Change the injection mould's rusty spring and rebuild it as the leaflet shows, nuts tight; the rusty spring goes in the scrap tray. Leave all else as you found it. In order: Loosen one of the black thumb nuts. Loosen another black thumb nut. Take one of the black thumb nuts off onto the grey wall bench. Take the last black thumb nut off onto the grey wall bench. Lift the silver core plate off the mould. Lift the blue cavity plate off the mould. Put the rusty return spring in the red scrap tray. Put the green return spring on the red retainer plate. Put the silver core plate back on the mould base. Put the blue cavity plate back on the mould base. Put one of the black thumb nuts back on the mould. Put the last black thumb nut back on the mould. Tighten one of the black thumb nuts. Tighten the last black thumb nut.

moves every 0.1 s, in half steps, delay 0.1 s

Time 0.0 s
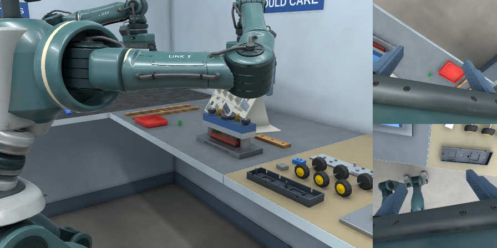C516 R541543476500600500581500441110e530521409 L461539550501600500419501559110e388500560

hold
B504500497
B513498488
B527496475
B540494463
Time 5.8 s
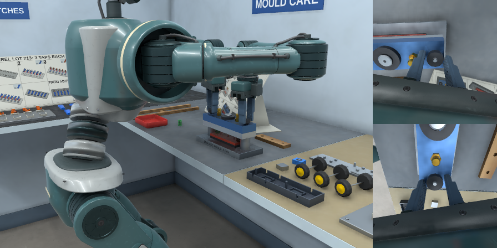C516 R547574515500600500566500575034e566520442 L523574552500600500469500595035e468518603

R499500498500500500466 L500500500500500500465
R500500500
hold
hold
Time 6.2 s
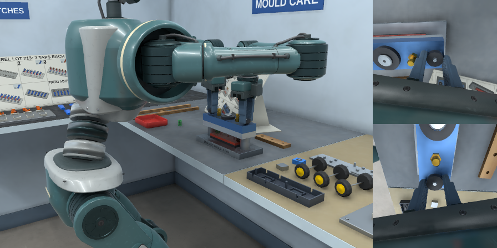C516 R546574515500600500566500575029e566520442 L523574552500600500469500595029e468518604

hold
hold
R500500500500458500500 L500500500500456500500
R500500500500416500500 L500500500500410500500
R500500500501394502500 L500500500500388500500
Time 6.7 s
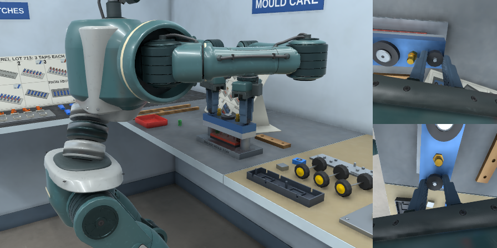C516 R547574515500600500551500586028e566520442 L523574552500600500451500587028e468518603

R500500500501392502500 L500500500500388500500
R500500500500394500500 L500500500500388500500e498496501
R500500500500392500500 L500500500502386499500
R500500500500392500500 L500500500502386499500
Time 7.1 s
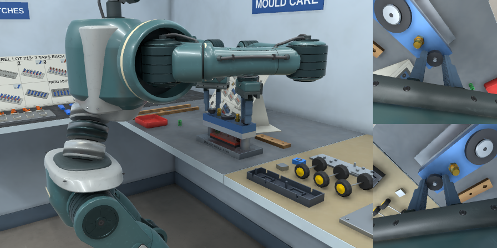C516 R547574516500600500477500597028e566520442 L523574552500600500403500525028e468518604

R499500498500394500500 L500500500502388499500
R499500498501394502500 L500500500500388500500e498494501
R499500498501392502500 L500500500500388500500
R499500498501392502500 L500500500502388499500
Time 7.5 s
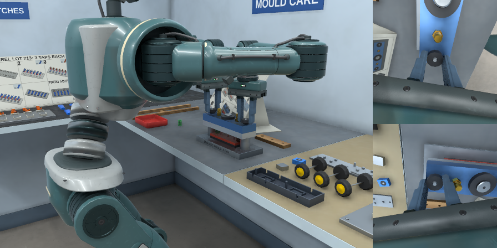C516 R546574516500600500416500554028e566520443 L523574552500600500415500447028e468517604

R500500497500394500500 L500500500503388500500
R500500497500394500500 L500500500503386500500e500496500
R500500497500394500500e502498499 L500500500502386499500
R502500499500392500500 L500500500502388499500
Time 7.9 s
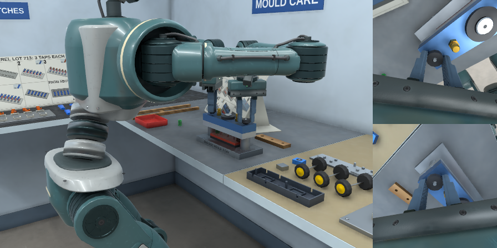C516 R546574516500600500402500481028e566521443 L523574552500600500480500402028e468517603

R502500499500392500500 L500500500502388499500
R502500499500394500500 L500500500503388500500
R502500499500394500500 L499500498503388500500e500490500
R502500499500392500500 L499500498503386500500
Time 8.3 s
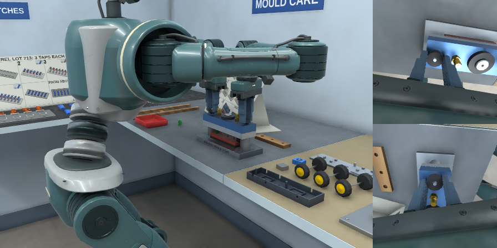C516 R546574516500600500443500418028e566521442 L523574552500600499556499417028e468516604

R502500499500392500500 L499500498503386500500
R502500499500394500500 L499500498501386502500
R502500499500398500500 L499500498501392502500
R503500500500416500500e501494502 L499500498501412502500
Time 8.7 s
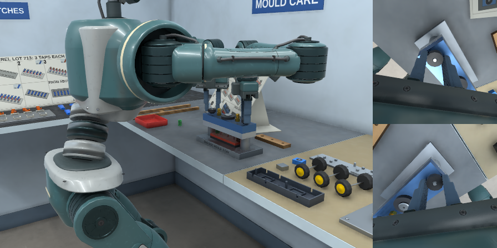C516 R546574515500600500516500401028e566521442 L523574552500600500599500484028e468515603

R503500500500438500515 L499500498500438500514
R503500500500466500507 L499500498500466500507
hold
hold
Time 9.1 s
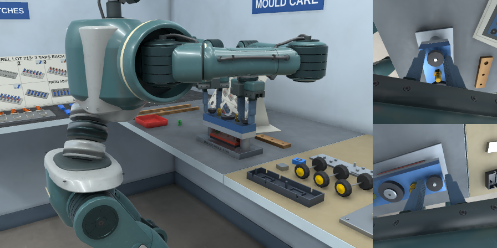C516 R547574515500600500551500414035e566520442 L523574552500600500597500523035e468515603

hold
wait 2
R498498501500546500500 L501500502498546501500
R497498500500592500500 L501502502498594501500e498498501
R497500500500614500500 L501502502498616501500
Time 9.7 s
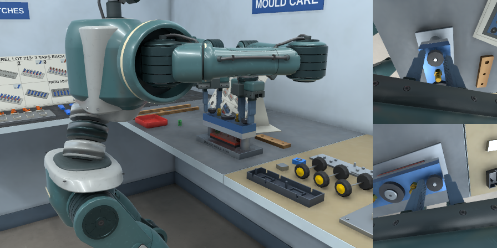C516 R546574515500600500541500409035e566520442 L523574552500600500599500511035e468515603

R500500500500616500500 L500500500500616500500
R500500500500618500500 L500500500500616500500
R500500500500616500500e501496502 L500500500498616501500
R500500500500616500500 L500500500498616501500
